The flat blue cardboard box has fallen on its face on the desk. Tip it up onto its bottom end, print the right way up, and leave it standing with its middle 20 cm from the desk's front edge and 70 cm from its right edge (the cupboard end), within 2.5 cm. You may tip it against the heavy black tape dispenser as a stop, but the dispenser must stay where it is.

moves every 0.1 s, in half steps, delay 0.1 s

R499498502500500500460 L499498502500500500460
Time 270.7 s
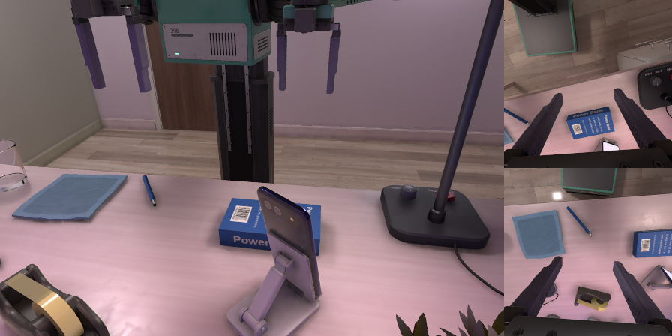C529 R444536380500600500594500465080e402487438 L522546404500600500594500465080e580498446

R509508497496500499460 L500510492497498501460
R524522489492498498460 L501526475492496506460
R540536479489496496460 L503542457487494508500
R555550471485496493460 L506556441482494511500
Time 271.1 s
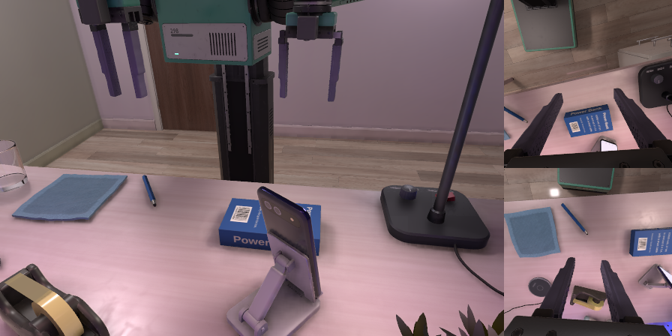C529 R449540377502600495594497467039e404489436 L523552398497600495595502468080e580497447

R560558468483496493500 L507562431479492512500
R556560469481496494500 L507558429477492512460
R553562470481496494500 L506556428477492512460
R553564472481494492500 L507554425477492514500
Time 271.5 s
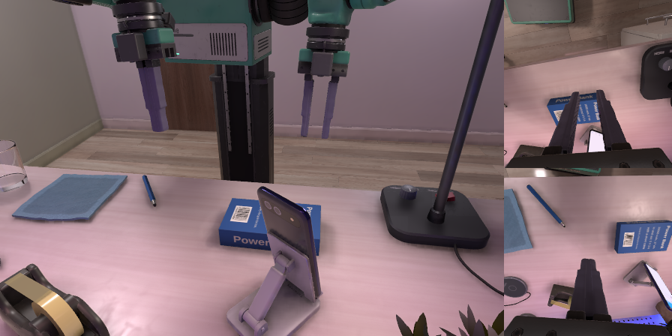C529 R462554370506598483595489470000e409496433 L524565383488597480596506473000e580497447

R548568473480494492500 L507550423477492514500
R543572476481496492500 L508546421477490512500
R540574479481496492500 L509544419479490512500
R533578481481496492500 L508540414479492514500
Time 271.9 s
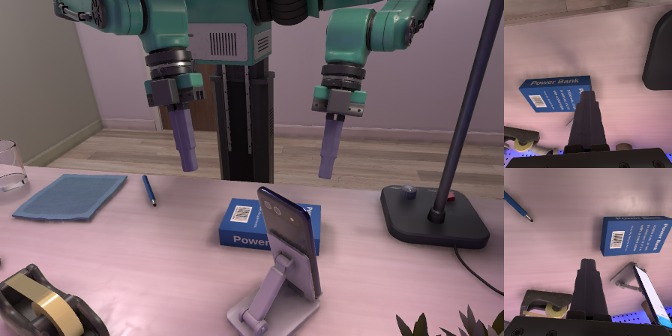C529 R472570364513595470595480476000e413504431 L527577365481592465597511478000e579501442

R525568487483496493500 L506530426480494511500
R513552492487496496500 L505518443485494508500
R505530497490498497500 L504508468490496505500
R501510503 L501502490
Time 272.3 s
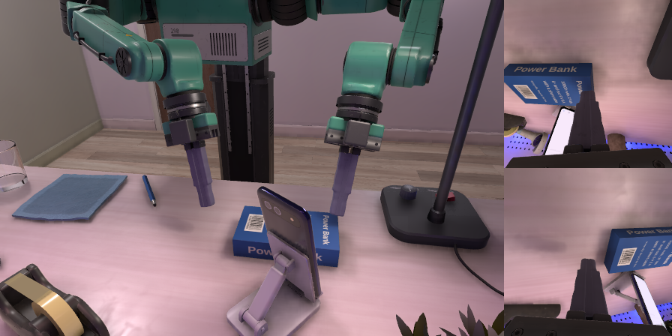C529 R476582362517591462595475481000e414510431 L528582352477586455597516480000e578504437

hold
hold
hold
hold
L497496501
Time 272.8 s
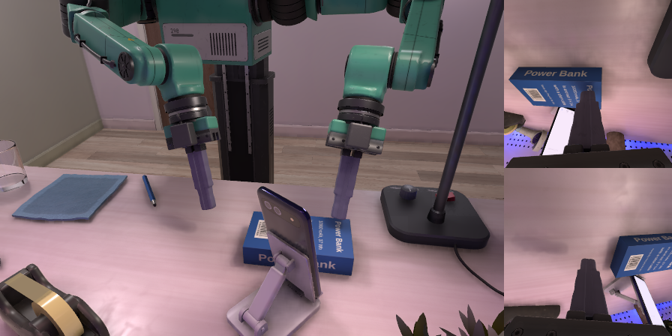C529 R477583362517591461595474481000e414510431 L529582351477586454597515480000e578505436

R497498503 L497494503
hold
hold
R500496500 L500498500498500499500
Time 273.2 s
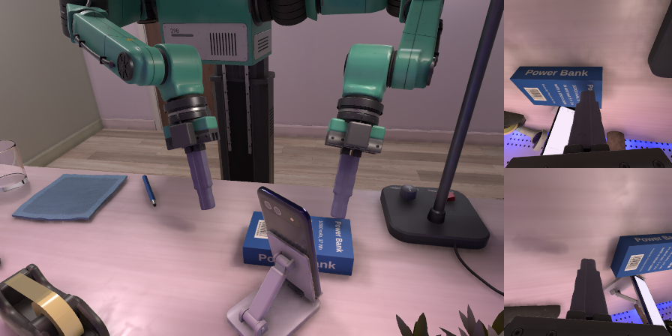C529 R476583362517591461595474481000e413510431 L528582352477586454597515480000e578505437

R509498490497500495500 L509498490492498500500
R521500479493500489500 L521498479482496498500
R533498468488502484500 L533496468473496498500
R539498462485502481500 L539496464470496497500
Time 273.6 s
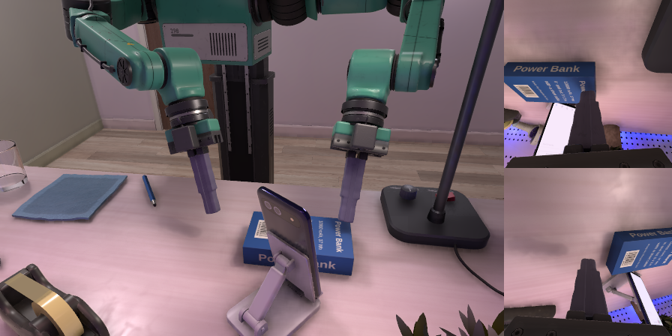C529 R480583358522588458593468481000e415512431 L532582348479581445597513481000e578504437

R533500466486502483500 L535496469474496496500
R524498476492502487500 L524496478480496498500
R512496489 L509496490
R503498499497500497500 L502496501496500499500
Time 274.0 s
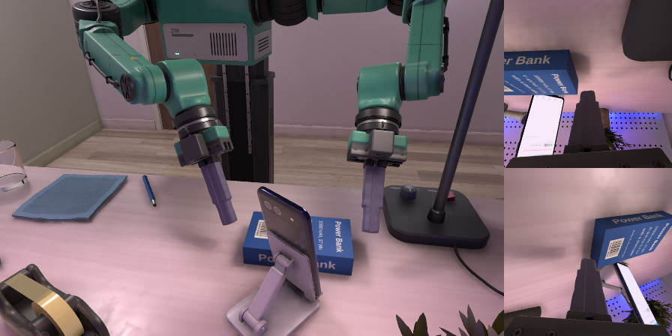C529 R487583351531582452588457483000e419517431 L538581341482571432598508481000e578503438

hold
R497498503
R499500504 L497500501
R501510503 L495512503
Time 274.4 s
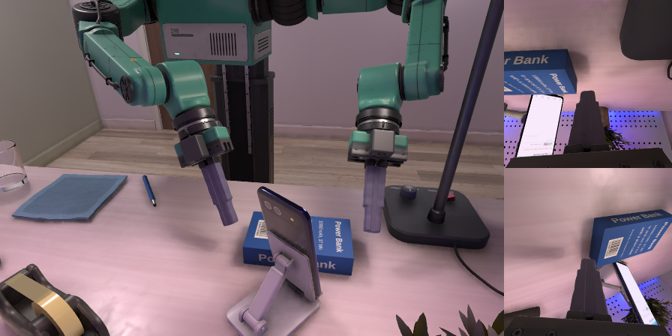C529 R487583351531581451588456483000e419517431 L538581341482570431598507481000e578503438

R506520502 L491522503502500501500
R508522500 L488524505
R510520501 L488522505
R511512499 L488514505
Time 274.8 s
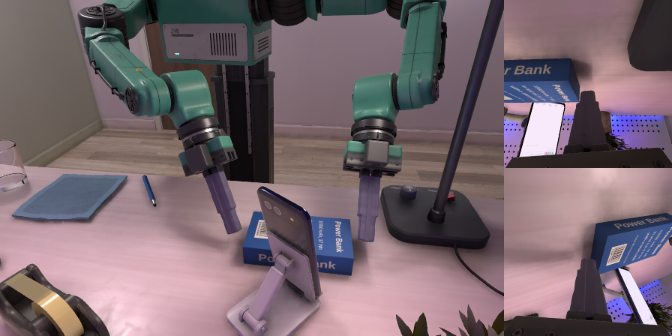C529 R489588351531581451588456483000e422520431 L536587342481571432598508481000e578506436

R513504500 L486506506
R512500502 L486500506
R508498502 L490498505
R506498502 L491498503
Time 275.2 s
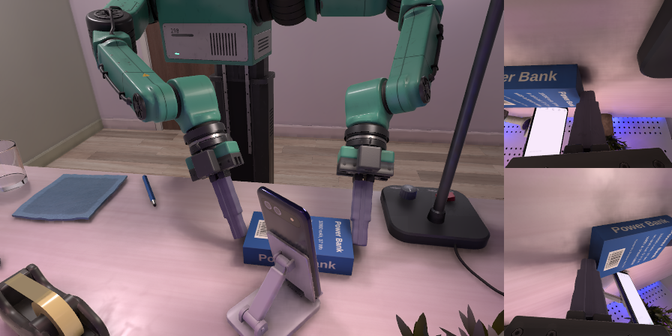C529 R490589350531581451588456483000e425521431 L535588342482571432598507481000e577506435

L491498503500502500500
hold
hold
R493498508500500500500 L481492509
R481498513499500502500 L468486515
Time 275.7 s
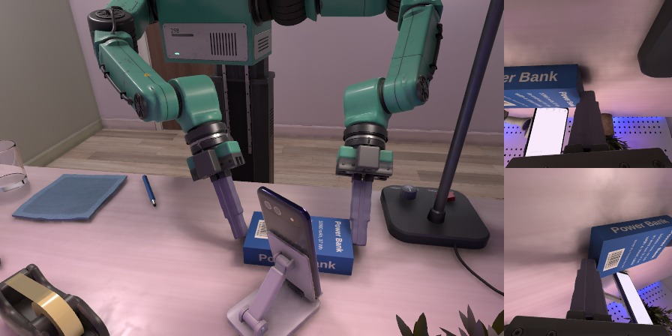C529 R491589350531582451588456483000e425521431 L534588342482571432598506481000e577507435

R466496521499498502500 L450474520501502503500
R453496523501498503500 L437468522503502503500
R447494521501500504500 L432466523506502502500
R448494517501500504500 L431464518
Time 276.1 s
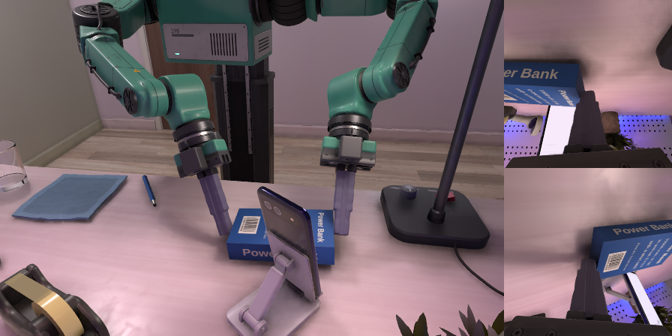C529 R481589354528583451590460483000e414517432 L525583346483572433598507482000e577506434

R452494514501500504500 L433466515503502503500
R453496510501498504500 L433468513505502504500
R452496506501498504500 L432466510
R453496504501500504500 L431466508504502501500
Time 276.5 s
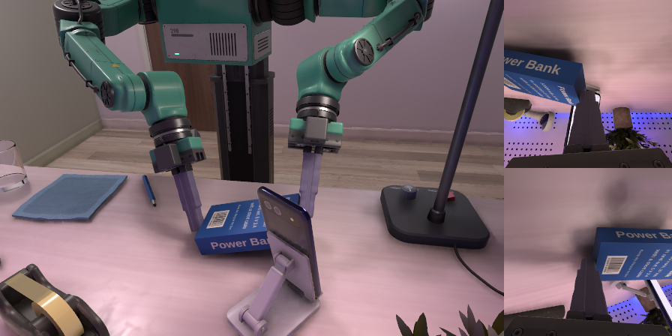C529 R471589355524584452592464482000e408516433 L513577348482574435598508482000e576508431

R455496503501500504500 L431464506506502502500
R460496502503498505500 L433462506505504504500
R466496500502498507500 L437458506505504504500e474510463
R475498501500500506500 L441456509508502502500e471502459
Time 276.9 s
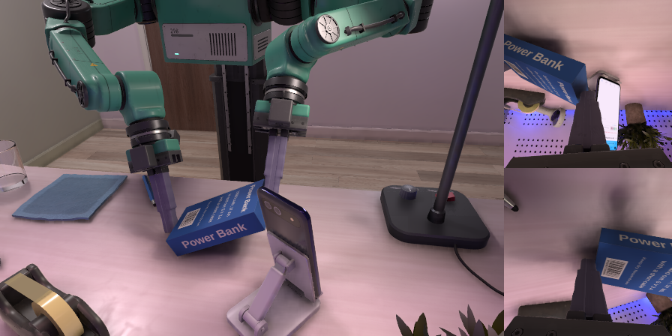C529 R459590355519586454594470482000e402514435 L499569348481576438598509481000e570512422

R482500503500500506500 L440456513508502502500e468506461
R488502505 L439458514508504500500e464508460
R492502506 L441464515508504500500
R492500506497500495500 L438468516508502500500
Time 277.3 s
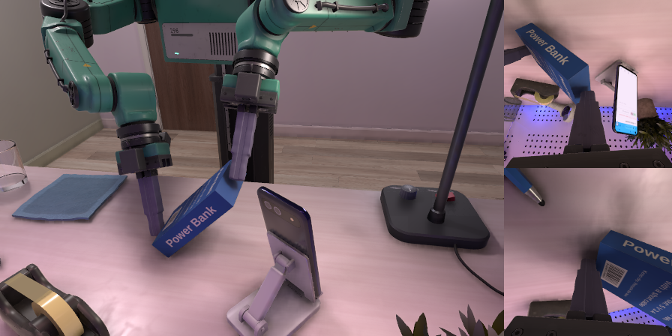C529 R455591355515588454595474481000e402514435 L488560349481579442598510481000e565513415

R492496504497500491500 L438474516508502500500
R492492504496498486500 L438480516509502499500
R494492505497498484500 L442488518506502494500
R492490504496500486500 L444494518505502491500
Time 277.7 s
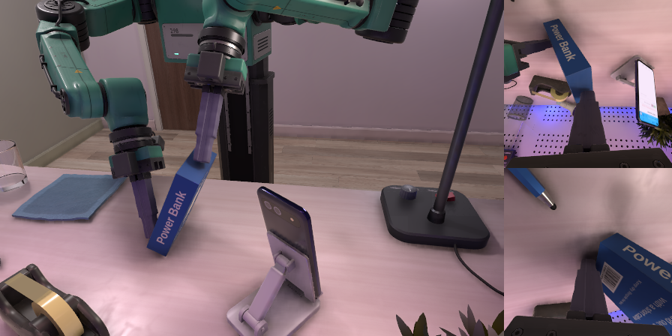C529 R452592356521586453593468482000e396517438 L475554352482583447598510481000e552514405

R475484507 L448498513504502489500
R457478512501500498500 L452502512504500487500
R443462514 L459504510503500490500
R440452513 L468504509502502492500
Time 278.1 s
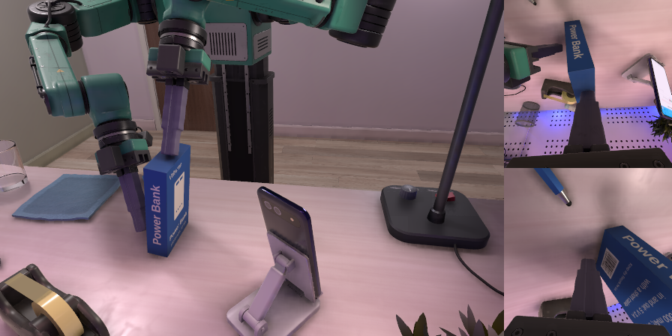C529 R446588358525584452591463483000e388515443 L464553354488585449598502481000e539513399

R464466508 L484504505
R491490503
R500498500500500500500 L504502501502500501500
hold
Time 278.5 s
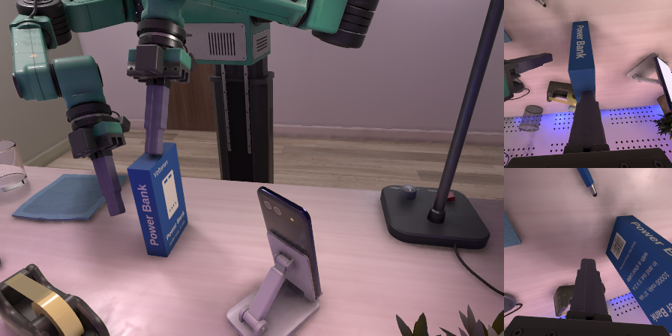C529 R439582359525584452591463483000e385513445 L460553355490586450598500481000e536513398

L502504501
hold
R499492504 L502498501
R496478507 L502486501500500500500
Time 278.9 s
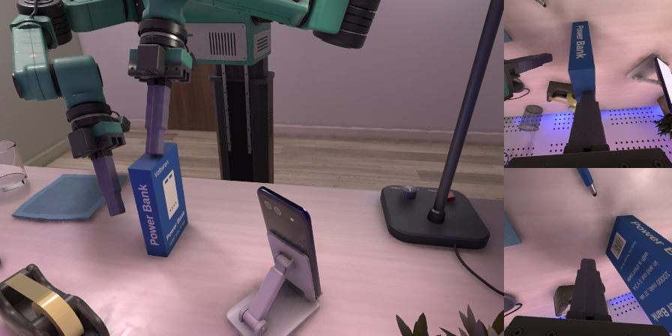C529 R439582359525584452591463483000e384513445 L460553355490586450598500481000e536513398

R490460513500500500540e486478510 L505464504497500503540
R483442520500500500540e478466516 L513436510491500508540
R482436524500500500540 L522426517489500509540
R483446522500500500540 L528436523491500510540
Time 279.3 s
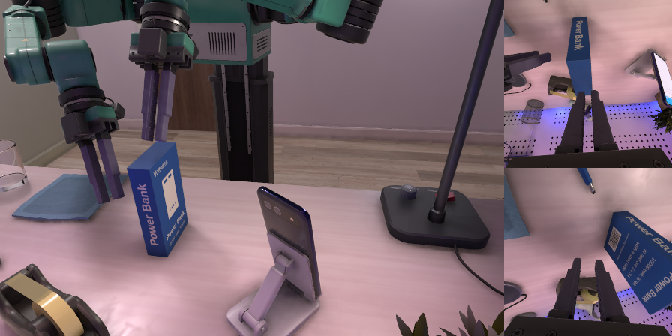C529 R436574361525584452591463483037e381508448 L462546355488584447598502481024e539511398

R488460513500500500534 L527454521493500508540
R494482506 L515480511
hold
L500500500500498500500
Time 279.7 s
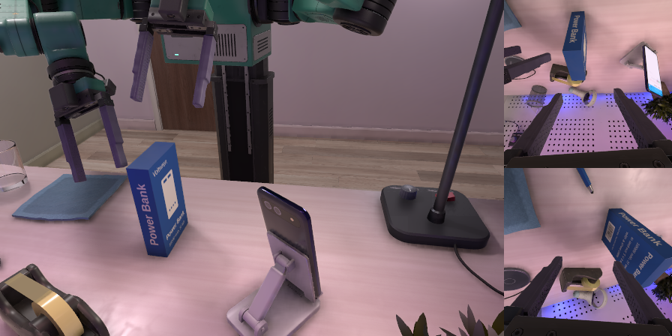C529 R434566364525584452591463483080e378505452 L467536359483580443598507480080e545508401

hold
hold
hold
hold
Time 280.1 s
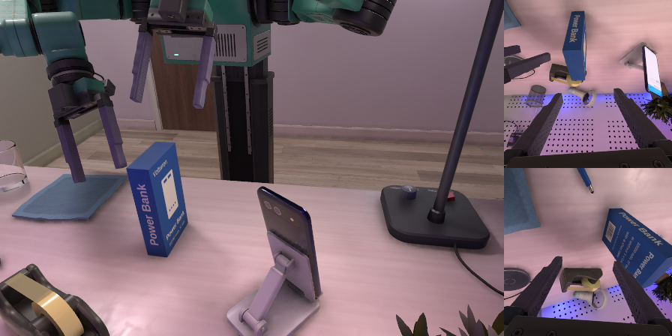C529 R434566364525584452591463483080e378505452 L467536359483580443598507481080e545508401

L501500503
R501498503
hold
R501498503
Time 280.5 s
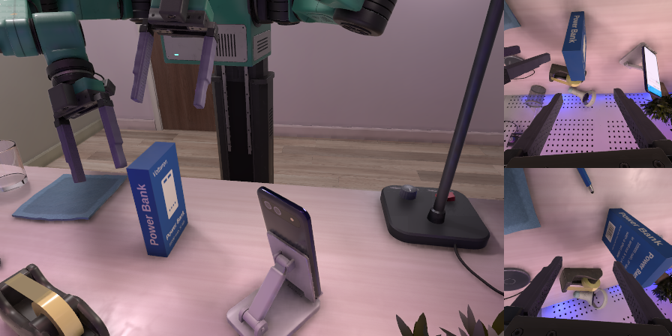C529 R434566364525584452591463482080e378504452 L467536359483580443598507481080e545508401

hold
hold
hold
hold
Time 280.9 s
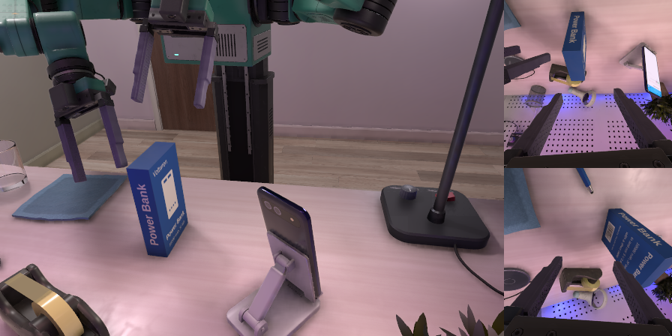C529 R434566364525584452591463483080e378504451 L467536359483580443598507481080e545508401

done
